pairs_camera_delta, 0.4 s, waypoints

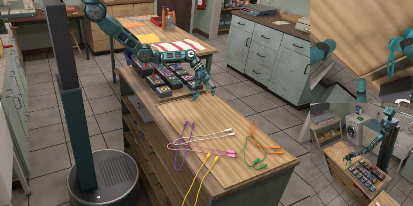R 311 -68 1531, 29 82 49, -60 -25 76, 93, tips 0 -54 152, 50 29 152, -46 27 152. Base. Camera 1717, 1 -84 -54

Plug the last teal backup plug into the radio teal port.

position x=+5 y=+3 z=+6 rotation rx=+0.0 ry=+0.4 rz=-0.5 grip=+36 thumb thumb_x=+0 thumb_y=-17 thumb_z=+0 index index_x=+19 index_y=+11 index_z=-2 middle middle_x=-15 middle_y=+9 middle_z=+0 | base forward=+0 left=+0 turn_left=+0.0
